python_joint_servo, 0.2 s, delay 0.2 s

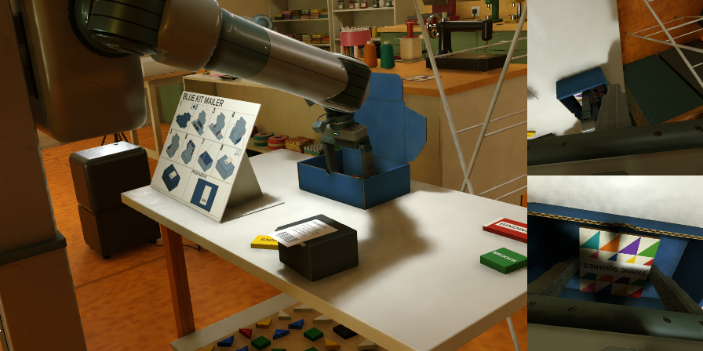R joints 67 2 -86 59 61 -75 57, 712 49 19, 16 1 -99, -5 100 0, 125. L joints 82 47 -89 72 112 -56 -75, 771 286 208, 26 -52 -81, 96 5 27, 0. Torso joints 775. Base. Camera -246 -1100 516, 49 82 -29, 84 -54 -10
right.servo_j([1.168, 0.028, -1.504, 1.022, 1.063, -1.314, 0.990])
right.gripper.move(0.125)
left.servo_j([1.426, 0.822, -1.559, 1.260, 1.947, -0.982, -1.315])
left.gripper.move(0.000)
torso.move(0.775)
base.move(0.000, 0.000, 0.000)

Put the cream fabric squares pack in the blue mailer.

right.servo_j([1.171, 0.031, -1.502, 1.028, 1.064, -1.320, 0.992])
right.gripper.move(0.126)
left.gripper.move(0.002)
